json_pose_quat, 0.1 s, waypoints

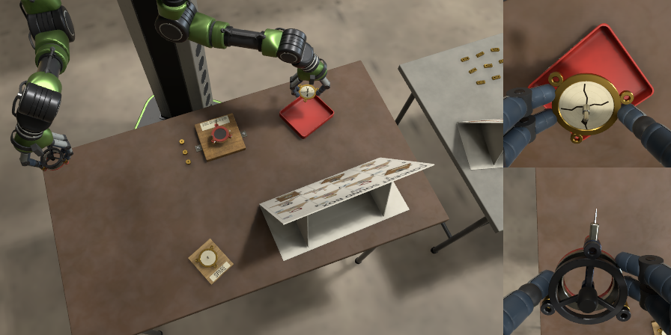R 560 -22 280, 0 0 -100, -71 70 0, 50, tips 0 -35 146, 12 32 147, -12 34 147. L 65 586 124, -1 0 -100, -19 98 0, 51, tips 0 34 145, 12 -35 146, -12 -33 147. Base. Camera 885 635 1341, -38 -12 -92, -27 96 -1
{"right": {"position": [0.560, -0.022, 0.280], "rotation": [0.000, 0.388, -0.922, 0.000], "gripper": 0.050, "thumb": [0.000, -0.035, 0.146], "index": [0.012, 0.032, 0.147], "middle": [-0.012, 0.034, 0.147]}, "left": {"position": [0.065, 0.586, 0.124], "rotation": [0.003, 0.098, -0.995, 0.001], "gripper": 0.051, "thumb": [0.000, 0.034, 0.145], "index": [0.012, -0.035, 0.146], "middle": [-0.012, -0.033, 0.147]}, "base": [0.000, 0.000, 0.000]}

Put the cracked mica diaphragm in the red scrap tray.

{"right": {"position": [0.562, -0.023, 0.280], "rotation": [0.001, 0.390, -0.921, -0.001], "gripper": 0.034, "thumb": [0.000, -0.026, 0.144], "index": [0.012, 0.024, 0.145], "middle": [-0.012, 0.025, 0.145]}, "left": {"position": [0.070, 0.587, 0.109], "rotation": [0.004, 0.092, -0.996, -0.001], "gripper": 0.036, "thumb": [0.000, 0.027, 0.144], "index": [0.012, -0.028, 0.145], "middle": [-0.012, -0.028, 0.146]}}
